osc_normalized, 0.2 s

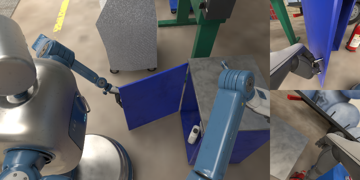R 840 32 945, 0 0 -100, 100 0 0, 136, tips 21 -15 175, 30 148 177, 6 149 178, -18 150 173, -40 147 146. L 284 433 358, 16 -49 -86, -95 -33 1, 0, tips 22 -53 176, 29 -68 176, 6 -76 177, -18 -70 173, -39 -72 155. Camera 438 -358 1711, -5 57 -82, 100 -2 -7

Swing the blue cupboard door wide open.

[0.003, 0.001, -0.001, 0.000, 0.000, 0.000, -1.00, 0.000, 0.000, 0.000, 0.000, 0.000, 0.000, 0.000, 0.000, 0.000, 0.000, 0.000, 0.000, 0.000, 0.000, 0.000, -0.045, 0.065, 0.004, 0.010, -0.006, -0.009, 1.00, 0.000, 0.000, 0.000, 0.000, 0.000, 0.000, 0.000, 0.000, 0.000, 0.000, 0.000, 0.000, 0.000, 0.000, 0.000]
